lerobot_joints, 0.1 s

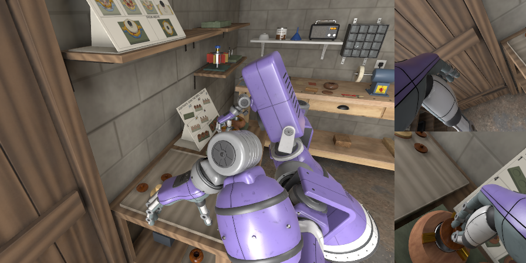R joints 121 115 -82 122 98 -60 -6, 358 -442 969, 0 0 -100, 97 22 0, 4, tips 15 36 124, 24 56 126, 6 56 125, -10 43 56. L joints 142 79 -51 114 97 -112 35, 370 350 1202, 0 0 -100, -100 0 0, 96, tips 15 12 123, 21 -106 124, 4 -106 125, -13 -107 122. Torso joints 360. Base. Camera 258 654 1592, 20 -85 -49, -98 -22 -2
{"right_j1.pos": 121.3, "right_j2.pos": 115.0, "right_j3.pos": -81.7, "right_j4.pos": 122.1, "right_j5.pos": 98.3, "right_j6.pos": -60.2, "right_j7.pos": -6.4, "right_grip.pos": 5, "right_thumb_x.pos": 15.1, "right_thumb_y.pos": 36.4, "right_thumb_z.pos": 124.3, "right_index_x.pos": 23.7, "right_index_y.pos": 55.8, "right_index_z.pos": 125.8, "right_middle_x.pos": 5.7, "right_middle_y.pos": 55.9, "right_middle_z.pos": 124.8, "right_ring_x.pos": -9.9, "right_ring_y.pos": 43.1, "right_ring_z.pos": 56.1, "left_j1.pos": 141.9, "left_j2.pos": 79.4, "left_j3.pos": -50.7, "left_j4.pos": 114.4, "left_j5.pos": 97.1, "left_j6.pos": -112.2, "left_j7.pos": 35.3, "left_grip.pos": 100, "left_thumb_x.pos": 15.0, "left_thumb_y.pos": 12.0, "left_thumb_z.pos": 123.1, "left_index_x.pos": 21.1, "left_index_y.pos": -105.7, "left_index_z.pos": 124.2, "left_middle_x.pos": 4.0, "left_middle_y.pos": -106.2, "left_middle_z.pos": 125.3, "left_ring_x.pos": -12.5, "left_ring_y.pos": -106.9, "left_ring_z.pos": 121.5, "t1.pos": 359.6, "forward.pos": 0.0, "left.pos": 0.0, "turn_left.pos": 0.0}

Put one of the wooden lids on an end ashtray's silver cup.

{"right_j1.pos": 121.4, "right_j2.pos": 115.4, "right_j3.pos": -82.5, "right_j4.pos": 122.3, "right_j5.pos": 98.3, "right_j6.pos": -59.1, "right_j7.pos": -6.6, "right_grip.pos": 0, "right_thumb_x.pos": 16.6, "right_thumb_y.pos": 50.3, "right_thumb_z.pos": 119.4, "right_index_x.pos": 22.1, "right_index_y.pos": 47.2, "right_index_z.pos": 122.8, "right_middle_x.pos": 5.4, "right_middle_y.pos": 49.9, "right_middle_z.pos": 122.2, "right_ring_x.pos": -9.8, "right_ring_y.pos": 43.2, "right_ring_z.pos": 56.2, "left_j1.pos": 141.9, "left_j2.pos": 79.4, "left_j3.pos": -50.7, "left_j4.pos": 114.4, "left_j5.pos": 97.1, "left_j6.pos": -112.2, "left_j7.pos": 35.3, "left_grip.pos": 100, "left_thumb_x.pos": 15.0, "left_thumb_y.pos": 12.0, "left_thumb_z.pos": 123.1, "left_index_x.pos": 21.1, "left_index_y.pos": -105.7, "left_index_z.pos": 124.2, "left_middle_x.pos": 4.0, "left_middle_y.pos": -106.2, "left_middle_z.pos": 125.3, "left_ring_x.pos": -12.5, "left_ring_y.pos": -106.9, "left_ring_z.pos": 121.5, "t1.pos": 359.6, "forward.pos": -0.1, "left.pos": 0.0, "turn_left.pos": 0.0}
